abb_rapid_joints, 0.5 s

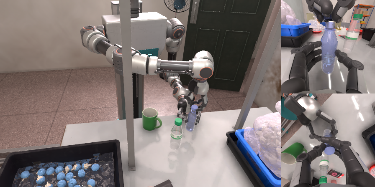R joints 89 -12 -88 50 -92 91 -163, 550 158 899, 0 0 -100, 71 71 0, 16, tips 0 -14 143, 23 -9 138, 0 19 146, -23 20 146. L joints -14 6 -5 113 -143 12 -122, 553 153 809, 97 -23 -3, -23 -97 0, 34, tips 0 28 145, 23 -25 146, 0 -25 145, -23 -24 145. Torso joints 612. Base. Camera 1173 -318 1475, -79 25 -57, 30 95 0
T_ROB_R: MoveAbsJ [89.0,-12.4,-87.5,50.1,-92.4,91.3,-162.7], vmax, fine, tool0;
T_ROB_R: g_MoveTo 15.9;
T_ROB_R: Set_thumb [0.0,-14.5,142.5];
T_ROB_R: Set_index [23.0,-9.1,138.4];
T_ROB_R: Set_middle [0.0,19.1,145.8];
T_ROB_R: Set_ring [-23.0,19.6,146.2];
T_ROB_L: MoveAbsJ [-14.3,5.8,-4.8,113.4,-142.9,11.8,-122.3], vmax, fine, tool0;
T_ROB_L: g_MoveTo 34.4;
T_ROB_L: Set_thumb [0.0,27.5,144.8];
T_ROB_L: Set_index [23.0,-25.5,146.1];
T_ROB_L: Set_middle [0.0,-24.6,145.0];
T_ROB_L: Set_ring [-23.0,-23.8,144.6];
Set_torso [611.5];
Set_base [0.0,0.0,0.0];

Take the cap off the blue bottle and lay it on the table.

T_ROB_R: MoveAbsJ [90.2,-3.6,-86.5,63.3,-91.1,93.0,-155.6], vmax, fine, tool0;
T_ROB_R: g_MoveTo 1.1;
T_ROB_R: Set_thumb [0.0,9.4,129.6];
T_ROB_R: Set_index [23.0,-9.3,138.5];
T_ROB_R: Set_middle [0.0,0.2,138.3];
T_ROB_R: Set_ring [-23.0,-2.4,136.4];
T_ROB_L: MoveAbsJ [-14.4,5.6,-4.6,113.7,-143.1,12.9,-122.5], vmax, fine, tool0;
T_ROB_L: g_MoveTo 19.5;
T_ROB_L: Set_thumb [0.0,-3.1,132.1];
T_ROB_L: Set_index [23.0,-10.9,142.5];
T_ROB_L: Set_middle [0.0,-7.6,139.8];
T_ROB_L: Set_ring [-23.0,-4.8,137.7];
Set_base [0.0,-0.1,0.0];
